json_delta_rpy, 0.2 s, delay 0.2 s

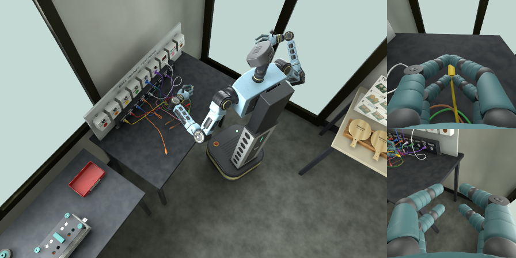R 405 -358 254, 58 70 -42, 77 -64 0, 22, tips 19 -19 131, 19 19 131, -19 19 131, -19 -19 131. L 415 234 109, 39 -86 -31, -91 -41 0, 0, tips 19 3 130, 19 -7 131, -19 -7 131, -19 9 131. Base. Camera -544 887 1731, 37 -27 -89, -55 -84 3

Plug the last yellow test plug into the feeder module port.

{"left": {"position": {"x": -3.4, "y": 32.6, "z": 22.0}, "rotation": {"roll": 0.0, "pitch": -0.4, "yaw": 7.9}}}
